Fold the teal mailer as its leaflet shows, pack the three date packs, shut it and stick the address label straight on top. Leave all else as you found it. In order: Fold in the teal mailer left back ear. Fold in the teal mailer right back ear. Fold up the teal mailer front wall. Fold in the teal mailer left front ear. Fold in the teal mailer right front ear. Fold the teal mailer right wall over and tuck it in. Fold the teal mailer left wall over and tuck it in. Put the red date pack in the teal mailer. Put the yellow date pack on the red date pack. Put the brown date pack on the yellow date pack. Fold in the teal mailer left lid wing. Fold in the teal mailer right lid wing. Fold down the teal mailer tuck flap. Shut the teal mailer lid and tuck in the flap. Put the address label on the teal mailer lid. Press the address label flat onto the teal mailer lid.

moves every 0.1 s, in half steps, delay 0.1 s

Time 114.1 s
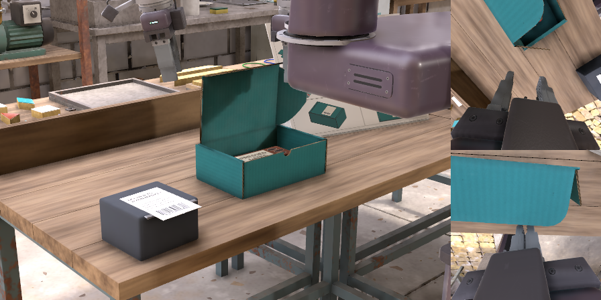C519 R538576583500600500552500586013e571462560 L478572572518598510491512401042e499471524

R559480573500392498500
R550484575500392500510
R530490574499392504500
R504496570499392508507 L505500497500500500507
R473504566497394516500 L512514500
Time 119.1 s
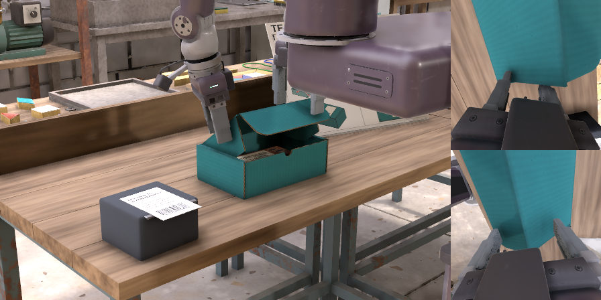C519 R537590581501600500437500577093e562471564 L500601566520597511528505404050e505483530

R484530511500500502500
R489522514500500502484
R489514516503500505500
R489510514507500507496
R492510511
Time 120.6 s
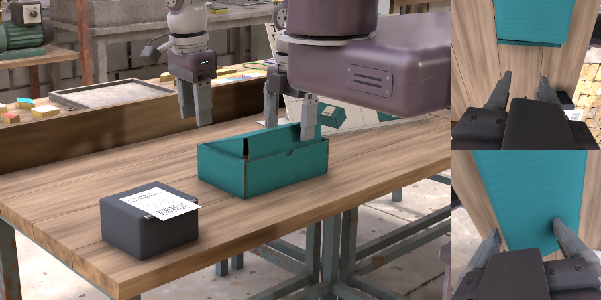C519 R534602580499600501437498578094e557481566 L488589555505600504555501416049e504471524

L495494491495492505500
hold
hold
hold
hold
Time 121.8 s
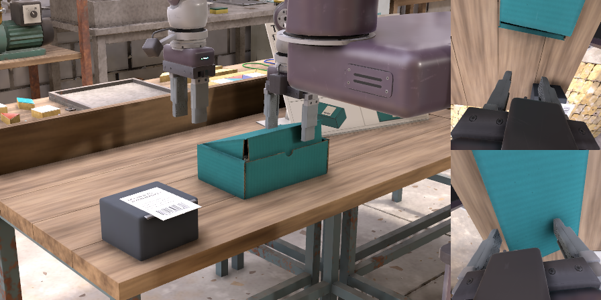C519 R534603580498600501437498578094e557481566 L486588553500600500562500422049e504469524

R511526498 L483548457
R506524499 L482542461
R506516501 L490528474
R506502501498500500481
R513468508
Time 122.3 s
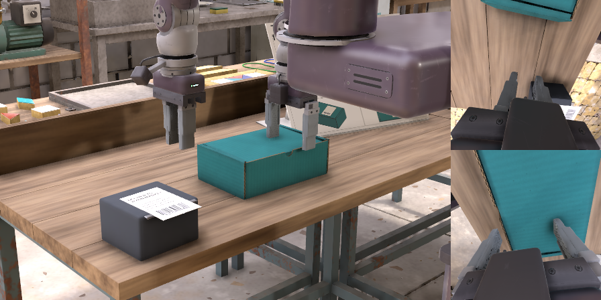C519 R535607580500600501437499578094e556485567 L482598544500600500562500422030e498476523

R522438516498502500478
R537440535500502500500
R555462550500500498490
R566484566
R571494575500500498489
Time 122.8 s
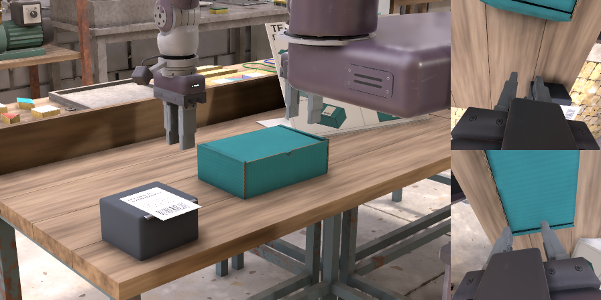C519 R543597588500600500437500578051e563476570 L482598544500600500562500422030e498476523

R574500577
R576500576500500500490
R576500576
R571500571
R547498544
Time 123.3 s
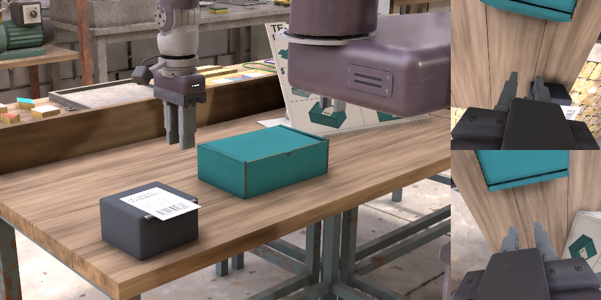C519 R562597608499600499437500578030e576476583 L482598544500600500562500422030e498476523

R521498518
hold
hold
hold
hold
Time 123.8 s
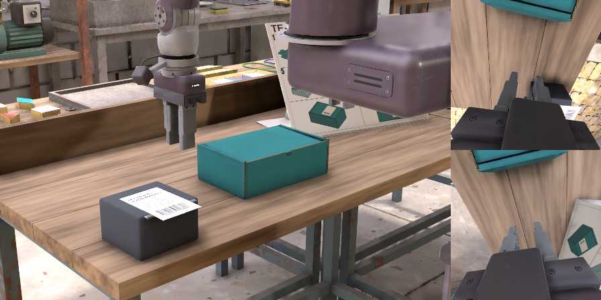C519 R566597612500600500437500578030e581477587 L482598544500600500562500422030e498476523

L500498498
hold
hold
hold
B497500504
B487500514
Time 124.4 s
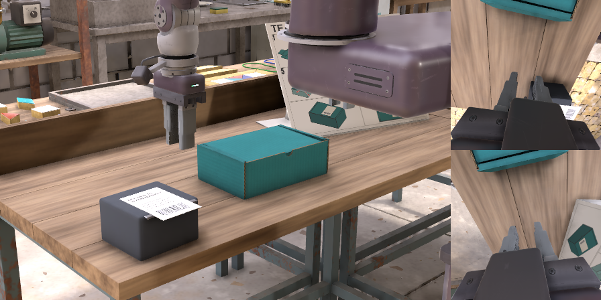C519 R566597612500600500437500578030e581477587 L482598544500600500562500422030e498476523

B473499529
L503496492502500500500 B459498543
B448497555
B440497563
B436497568
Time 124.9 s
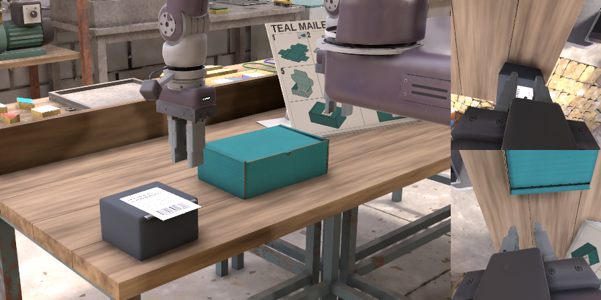C519 R561597594500600500427500568030e580476574 L488598515500600500572500431030e505475501

B437496567
B442496562
B450497554
B461498542
B475499528
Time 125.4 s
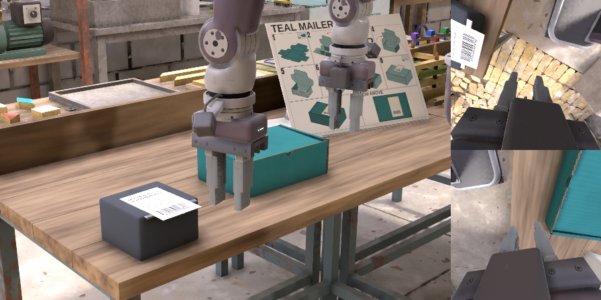C519 R559597565500600500414500551030e581477548 L505598472500600500586501449030e525476461

B489500512
hold
hold
hold
hold
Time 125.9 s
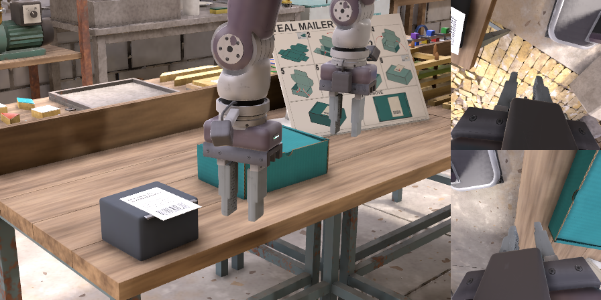C519 R559597561500600500412500548030e583477543 L507598467500600500587500451030e531476452

hold
hold
hold
hold
hold
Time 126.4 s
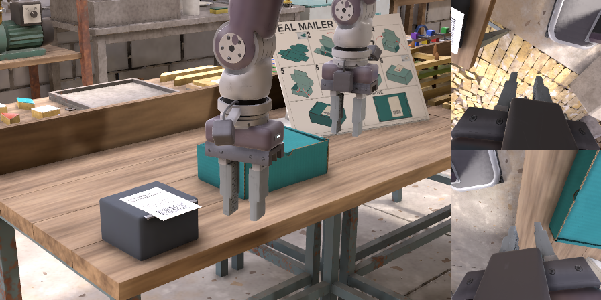C519 R559597561500600500412500548030e583477543 L508598466500600500587500451030e531476452

L498500500502500502500
L490508500503502509500
L475516502508506515500
L463524506510510522500e486522498
L449528512515512531500e480526499
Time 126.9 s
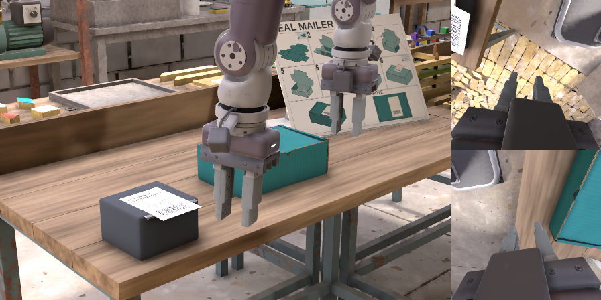C519 R559597561500600500412500548030e583477543 L504601467493600504586508449030e530477452

Re498500500 L444530519520514538500e476534500
L441526525525516543500e476540496
L446518531529518545500e477546492
L453506537532520548500e477550492
L465494541536520549500e477552490
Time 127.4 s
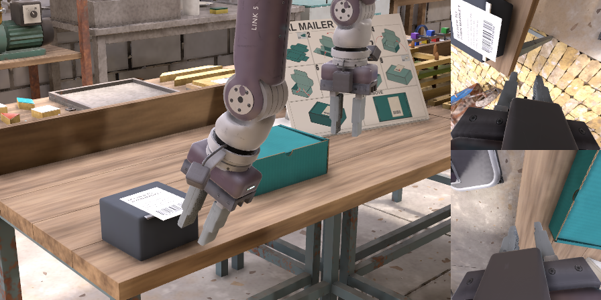C519 R559597561500600500412500548030e583477543 L490607473462589527569546444030e524487452

L477482541540518549500e477556490
L489470539541516545500e478556488
L500460535542514541500e480554486
L508454528540512537500e482550489
L515454519537510533500
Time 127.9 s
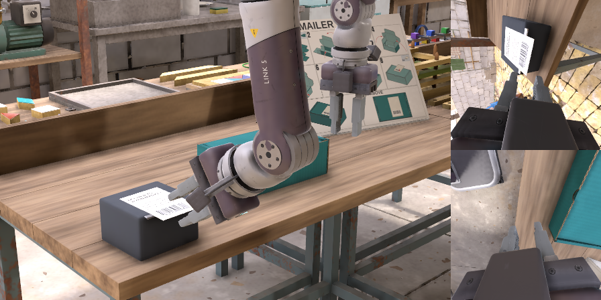C519 R559597561500600500412500548030e583477543 L486601483440554559537584460030e519499449

L516456511534506528500
L515462505527504521500
L512470502520502515500e493524495
L508482499
L504494501506500503500
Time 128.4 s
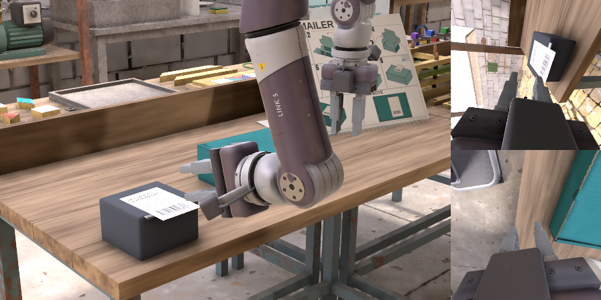C519 R559597561500600500412500548030e583477543 L489592485435528570519596480030e517508447

L502498500
hold
hold
L499522508507502509503
L495548517515502517505
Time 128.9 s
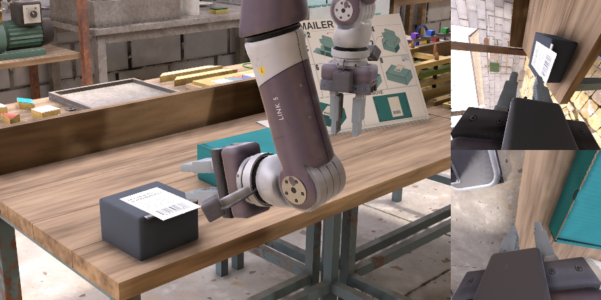C519 R559597561500600500412500548030e583477543 L489592485434525571517597481030e517509447

L494562521519502517500
L494558521517502517500
L492542521514502513500
L486526522509500508495
L479514527505498505500
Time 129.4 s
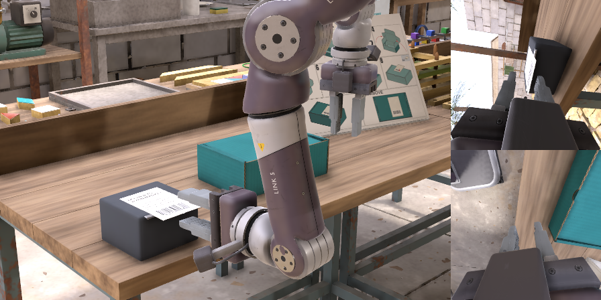C519 R559597561500600500412500548030e583477543 L486605491434506575504600496035e520532449

L479508527
L487502516
L495500505
hold
L502498498500500500470
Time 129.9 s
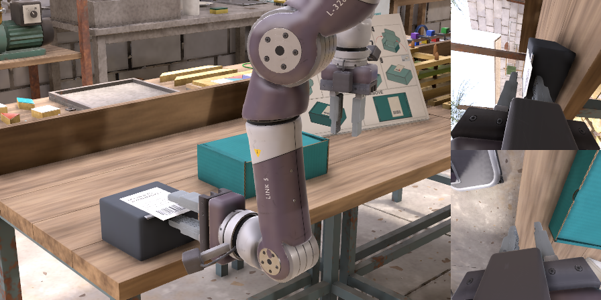C519 R559597561500600500412500548030e583477543 L483607496433503574502600497030e521536452

hold
hold
hold
L502496498
L505486497
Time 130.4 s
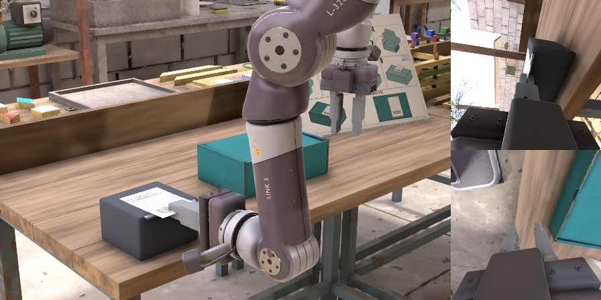C519 R559597561500600500412500548030e583477543 L483607496433504574502600497000e521536452

L507472493
L512458490
L512446488498502500500
L513440486
L510442488
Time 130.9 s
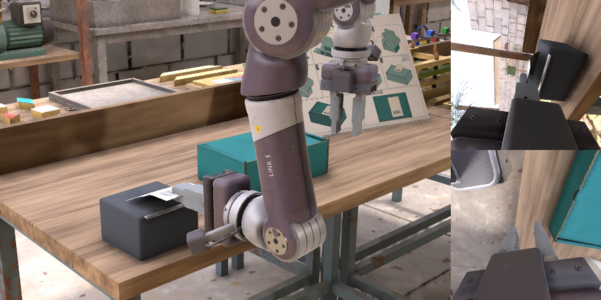C519 R559597561500600500412500548030e583477543 L485598494434505575503600496000e520528451

L507462493500500500500
hold
hold
L500498498
R499498504502502502494 L505496505
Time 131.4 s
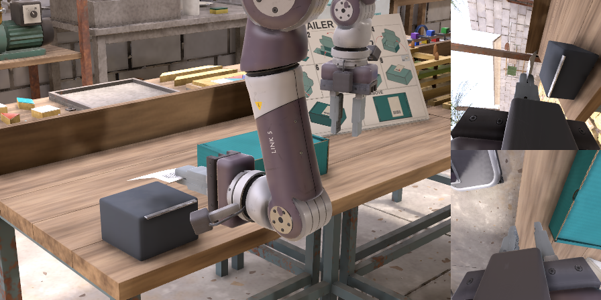C519 R559597561500600500412500548030e583477543 L486592492434505575503600496000e519520450

R484494534505508509500 L527498545
R466492567508516515489 L550500590498502500500
R457490588509520518500 L564500616498502498500
R456490592511522520494 L565500620498502498500
R457488588511522520500 L566500616498502498500
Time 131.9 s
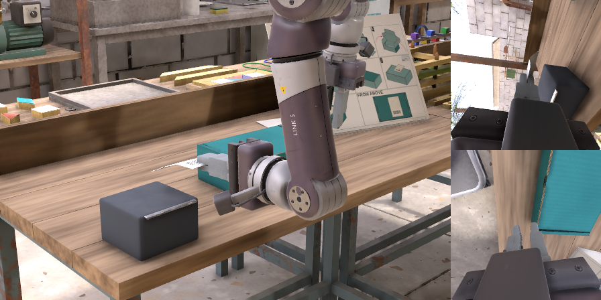C519 R552595575490599505419489557012e584479547 L496592510434506575504600495000e528520466

R455488586511522520496 L566500613498504498500
R453486585511522520500 L565500610
R453486587512522522494 L564500612498502498500
R454486590512522522500 L564500614496502497500
R460488582511520520500 L564500614496504497500
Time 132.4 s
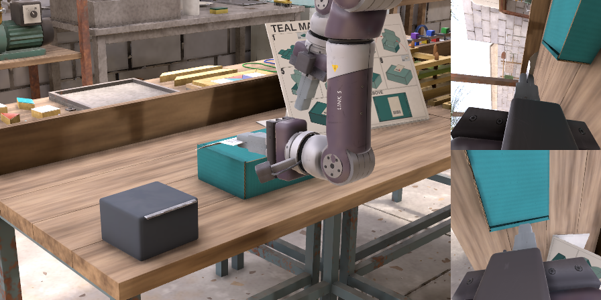C519 R540593598475595518435470570000e585485554 L512593540436509576505600493000e550519487

R475490551508514512500 L564498612498504498500
R489494516 L565500610498504498500
L563498610496504497500
L558498603496504497500
L538498565
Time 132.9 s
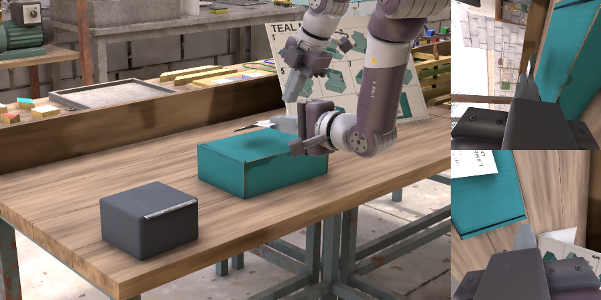C519 R536592607470592524443463573000e585489557 L529593570438511578506599491000e568523496

R500498498 L514498523
hold
hold
L499498496
hold
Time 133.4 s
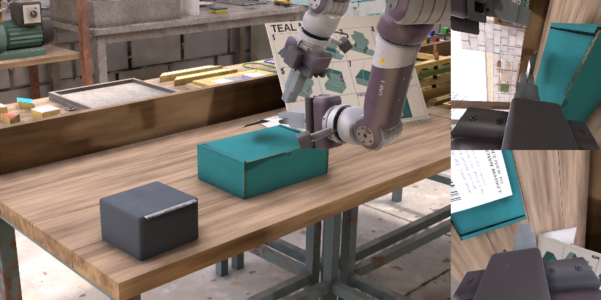C519 R536592607470592524443463573000e585489557 L532593576439512578507599490000e572525498

hold
R501496496 L499498496
hold
R501496496
hold
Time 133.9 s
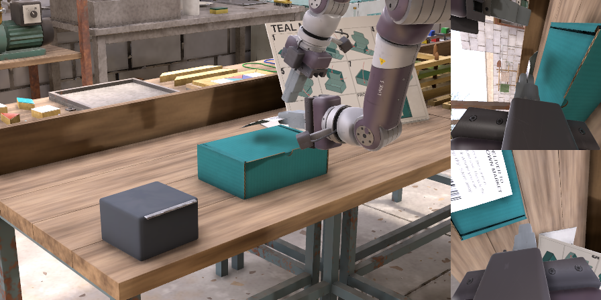C519 R536592607470592524443463573000e585489557 L532593576439512578507599490000e572525498

hold
R477502478500500502500 L503510505498500498500
R452508458 L505524509497500495500
R440514445 L505532507495500493500
R438520445 L502530500491500490500
R445528452 L503528496491500492500
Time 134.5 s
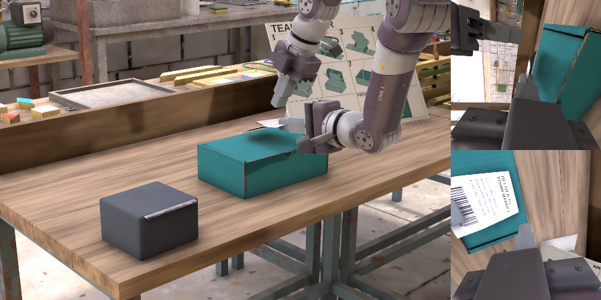C519 R528594601470592524443462573000e580490554 L532598577439515578510599488000e572529497

R456532462 L502520498493500495500
R472534473 L502518498495500495500
R485534483 L500512498495500495500
R495530491
R499524496
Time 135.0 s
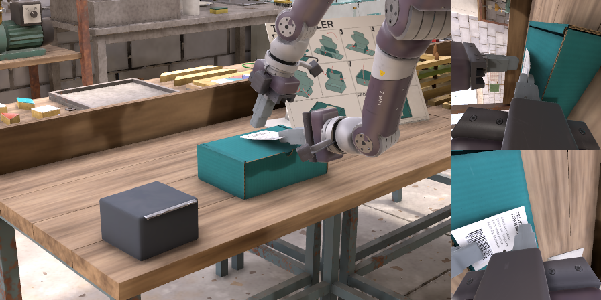C519 R518603592470592524443463574000e573499549 L532604577440524576515597482000e572531497

R501514496 L501498496
hold
hold
hold
R500502498 L501494496500500500510
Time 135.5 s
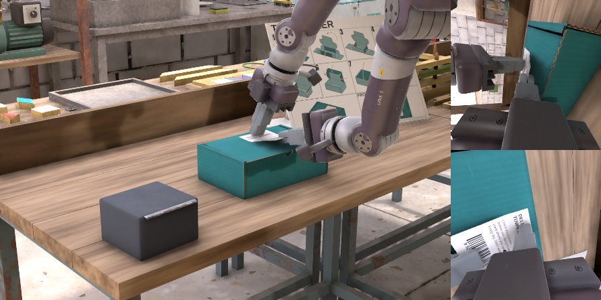C519 R518606592470592524444462573000e573502550 L532604577440524576515597481000e572531497

R500504498 L501492496500500500513
L501490496
R501500496 L503490494
R503488494 L510494488
R508476487 L518494477
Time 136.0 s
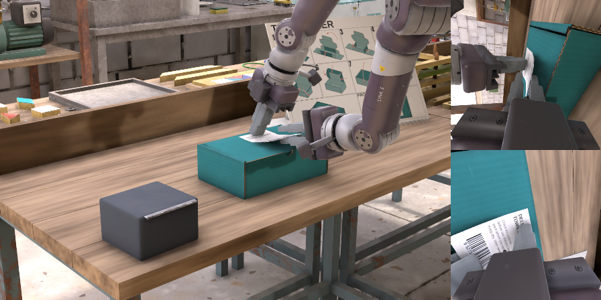C519 R518606592470592524444462573000e573502550 L532603577440524576515597481013e572529498

R521476471 L528490464
R534486457 L526486456
R531510463 L493478446
R516526478 L451472439
R504526490 L426472435
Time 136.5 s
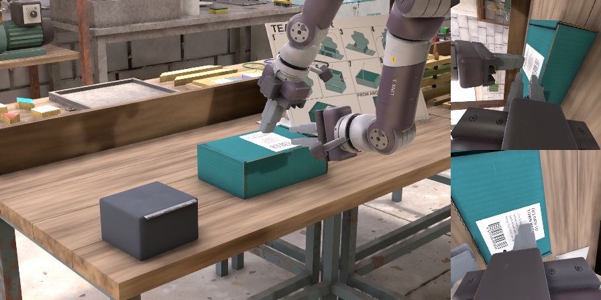C519 R523603586469592524444462573000e574495547 L536600568440524576515597481013e574522498

R499506496 L422470434
R503488494 L424468432
R508476487 L431470438
R521476471 L456480458
R532490457 L485490481
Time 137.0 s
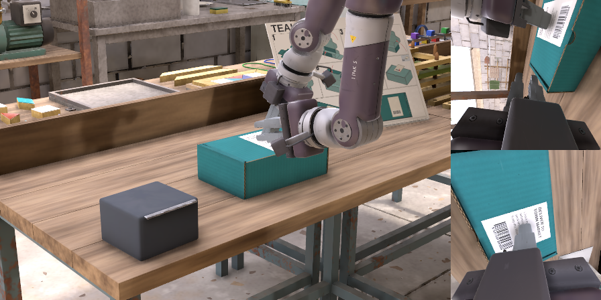C519 R524604584470592524444462573000e575495546 L518593552441525577516597481013e558511492

R528514464
R515528480
R508524491
hold
R501504496498500500500
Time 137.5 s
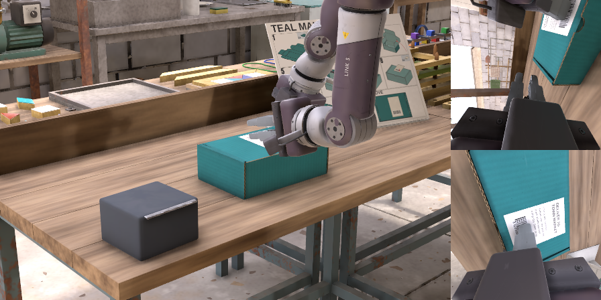C519 R529607578469592524444462573000e578496542 L516592550440524576516597481013e556510491

hold
hold
hold
R506478499
R514454502498500498510
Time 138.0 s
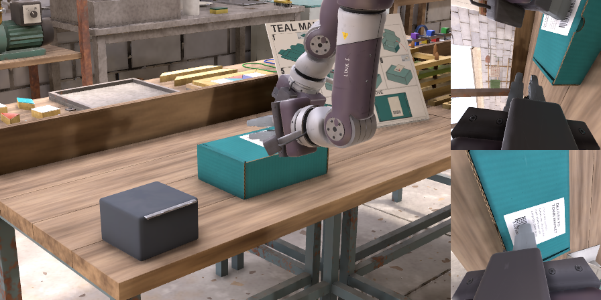C519 R529607578469592524444463574000e577496543 L516592550440525576516597481013e556510491

R533448512495500493509
R554460519492500488500
R571466526489500484506
R582466532485498481500 L500498498
R593464536483498479511
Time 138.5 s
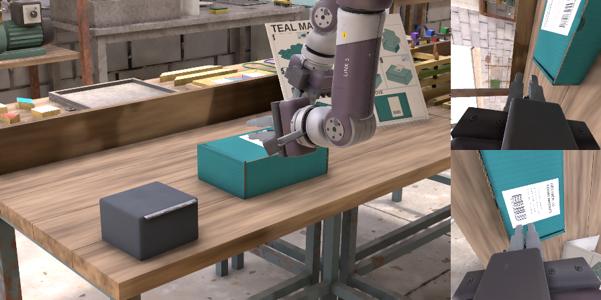C519 R539597582477595519441471575012e579482549 L516592550440525576516597481013e556510491

R599462537481500479500
R601460537482502477507
R601462537484500477500
R586466533487500480500
R550480518492500487500
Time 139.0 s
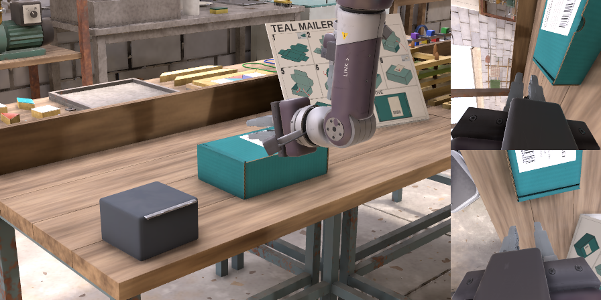C519 R564588592494600503437494578030e592475557 L516592550440525576516597481013e556510491

hold
hold
hold
hold
hold
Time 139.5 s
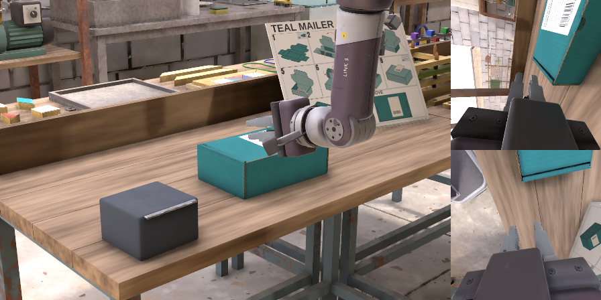C519 R570586594500600500437500578030e595474559 L515592550440525576516597481013e555510491

hold
hold
hold
hold
hold
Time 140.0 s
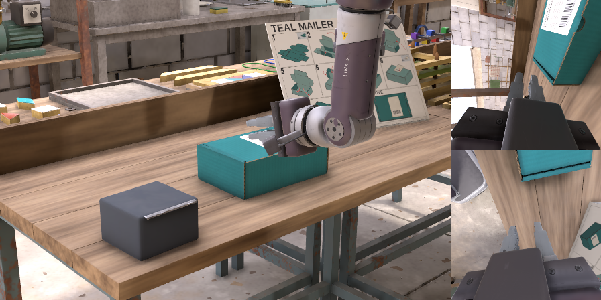C519 R570586594500600500437500578030e595474559 L515592550440525576516597481013e556510491

hold
hold
hold
hold
hold
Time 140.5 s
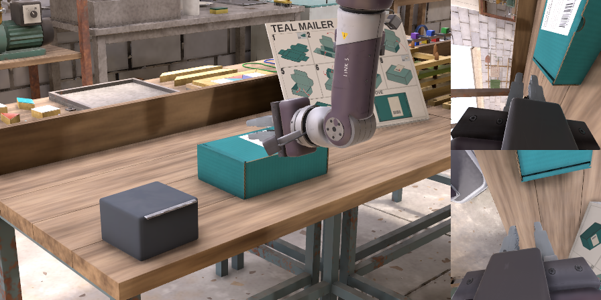C519 R570586594500600500437500578030e595474559 L515592550440525576516597481013e556510491

done
